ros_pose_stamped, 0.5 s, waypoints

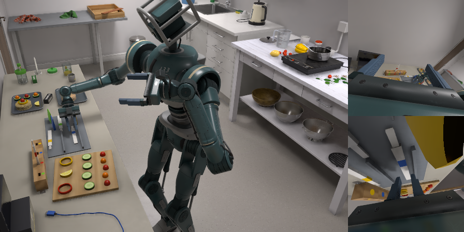R 396 -424 852, 18 59 -79, -96 29 1, 26. L 387 197 1331, 67 -74 -7, -69 -65 32, 110. Base. Camera 870 1055 1804, -54 -67 -51, -78 63 0
right_pose: {position: {x: 0.3962, y: -0.4239, z: 0.8516}, orientation: {x: -0.561, y: 0.761, z: 0.195, w: 0.260}}
right_gripper: {position: 0.0263}
left_pose: {position: {x: 0.3866, y: 0.1973, z: 1.3307}, orientation: {x: 0.708, y: -0.183, z: 0.571, w: 0.373}}
left_gripper: {position: 0.1100}
base: {forward: 0.0000, left: 0.0000, turn_left: 0.000}

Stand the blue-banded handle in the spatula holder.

right_pose: {position: {x: 0.3996, y: -0.4160, z: 0.8219}, orientation: {x: -0.562, y: 0.761, z: 0.194, w: 0.259}}
base: {forward: -0.0001, left: 0.0000, turn_left: 0.000}
